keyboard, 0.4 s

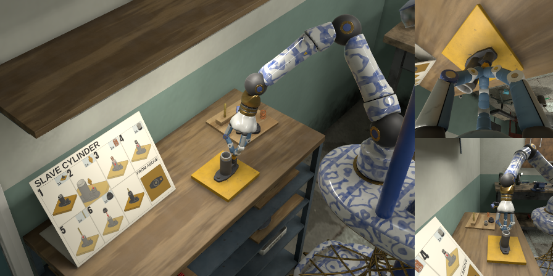R 96 1290 1365, -24 94 -24, 90 13 -41, 0, tips 0 -8 144, 6 3 143, -8 5 143. Camera 1381, 0 67 74, 100 0 0

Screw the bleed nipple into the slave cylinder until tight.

> d2 r3 w3 k1 q14 j10 z2 thumb 0 -10 6 index 13 8 9 middle -13 7 9
